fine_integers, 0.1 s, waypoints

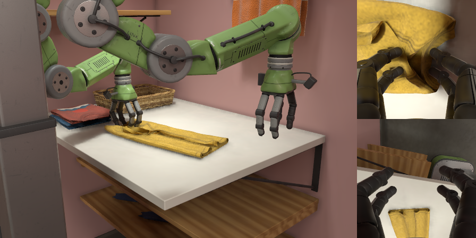R 430 -321 921, 0 0 -100, -99 -16 0, 72, tips 18 -44 147, 18 44 147, -18 44 147, -18 -44 147. L 373 260 818, 1 -5 -100, -15 99 -5, 42, tips 18 28 147, 18 -30 146, -18 -30 146, -18 30 147. Base. Camera -351 -797 1193, 66 70 -27, 73 -68 -1
43016,-32061,92130,23873,-20409,37,7190,1849,-4404,14656,1842,4387,14681,-1842,4436,14669,-1842,-4442,14693,37323,25991,81822,-2365,31269,-800,4231,1840,2812,14682,1842,-3019,14640,-1842,-3027,14640,-1842,2968,14685,0,0,0

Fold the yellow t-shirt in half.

43050,-32001,92089,23866,-20403,45,7225,1849,-4447,14656,1842,4422,14682,-1842,4471,14669,-1842,-4477,14694,37342,25426,81622,-2372,31307,-734,2675,1840,1812,14683,1842,-2339,14675,-1842,-2386,14636,-1842,2039,14684,3,11,0
